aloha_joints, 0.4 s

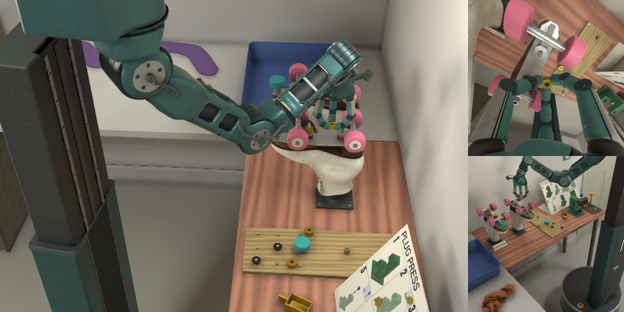R joints -44 38 81 31 -92 136, 418 405 304, -1 -1 -100, 11 -99 1, 14, tips 0 -15 152, 14 8 152, -13 8 152. Torso joints 830. Base. Camera 466 -884 1261, -18 75 -64, 98 22 -2
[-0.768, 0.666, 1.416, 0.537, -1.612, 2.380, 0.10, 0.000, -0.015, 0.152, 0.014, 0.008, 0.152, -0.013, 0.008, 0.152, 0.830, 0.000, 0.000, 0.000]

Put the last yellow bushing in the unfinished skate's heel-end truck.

[-0.783, 0.785, 1.187, 0.513, -1.487, 2.369, 0.00, 0.000, -0.004, 0.147, 0.001, 0.001, 0.144, 0.000, 0.000, 0.145, 0.830, 0.000, 0.000, 0.000]
